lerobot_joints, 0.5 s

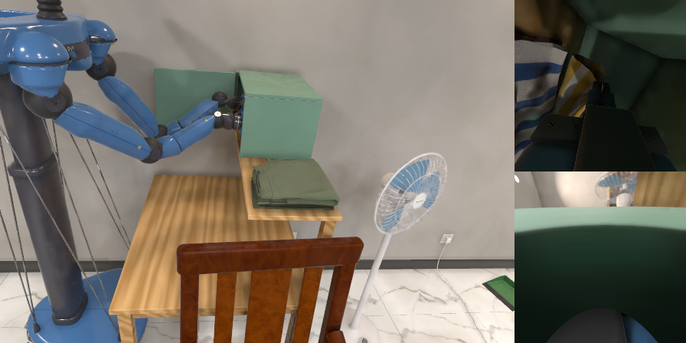R joints -40 45 62 -66 -44 141, 758 173 456, 100 1 -6, -6 -17 -98, 4. L joints 16 29 98 11 -49 91, 762 384 459, 97 14 -20, 17 20 96, 7. Torso joints 726. Base. Camera 528 -1119 932, 14 87 -47, 99 -10 10
{"right_j1.pos": -40.4, "right_j2.pos": 45.1, "right_j3.pos": 62.3, "right_j4.pos": -65.9, "right_j5.pos": -44.5, "right_j6.pos": 140.8, "right_grip.pos": 4, "left_j1.pos": 16.5, "left_j2.pos": 29.2, "left_j3.pos": 98.0, "left_j4.pos": 10.7, "left_j5.pos": -49.5, "left_j6.pos": 91.4, "left_grip.pos": 7, "t1.pos": 726.4, "forward.pos": 0.0, "left.pos": 0.0, "turn_left.pos": 0.0}

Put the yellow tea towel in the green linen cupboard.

{"right_j1.pos": -39.7, "right_j2.pos": 46.7, "right_j3.pos": 58.3, "right_j4.pos": -66.8, "right_j5.pos": -43.4, "right_j6.pos": 143.0, "right_grip.pos": 0, "left_j1.pos": 16.1, "left_j2.pos": 30.5, "left_j3.pos": 95.2, "left_j4.pos": 10.2, "left_j5.pos": -49.3, "left_j6.pos": 91.7, "left_grip.pos": 8, "t1.pos": 726.4, "forward.pos": 0.0, "left.pos": -0.1, "turn_left.pos": 0.0}
